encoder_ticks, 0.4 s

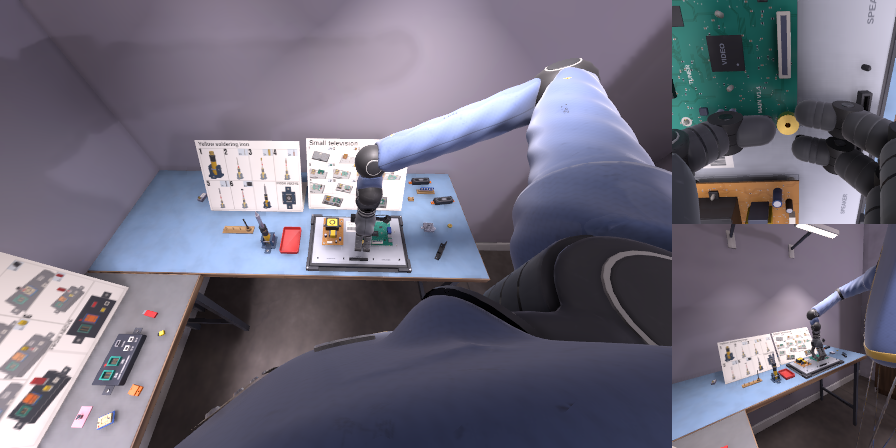R joints 88 55 -117 129 -69 -18 9, 509 -297 829, -2 0 -100, -88 48 1, 13, tips 0 -18 158, 15 17 161, -15 17 160. Torso joints 770. Base. Head -22 54. Camera 123 -35 1576, 54 -22 -81, -37 -93 0
3053,2675,718,3515,1267,1848,2154,13,0,-18,158,15,17,161,-15,17,160,770,0,0,2048,1797,2663

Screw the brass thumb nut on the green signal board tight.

3066,2665,697,3515,1281,1845,1661,13,0,-18,158,15,17,161,-15,17,160,773,0,0,2048,1798,2663
